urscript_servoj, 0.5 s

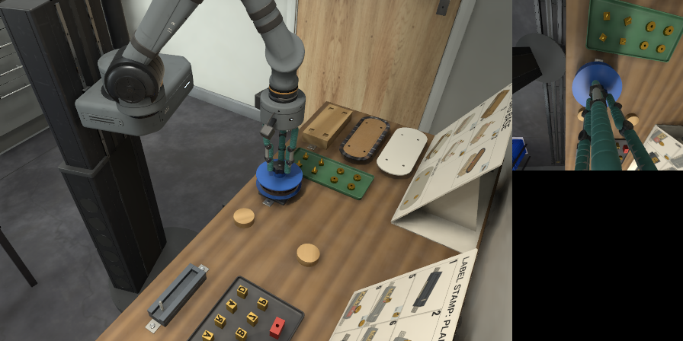R joints 51 -68 29 123 -9 33 -115, 456 -33 98, 0 0 -100, 83 55 0, 34. Torso joints 811. Base. Camera 598 -765 746, -20 72 -67, 96 26 -1
servoj([0.8887, -1.1815, 0.5049, 2.1452, -0.1488, 0.5724, -2.0090])
rq_move(187)
set_torso([0.811])
set_base([0.000, 0.000, 0.0000])

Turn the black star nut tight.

servoj([0.8396, -1.1241, 0.4908, 2.1773, -0.1479, 0.5511, -0.9520])
rq_move(206)
set_base([0.000, 0.000, -0.0001])
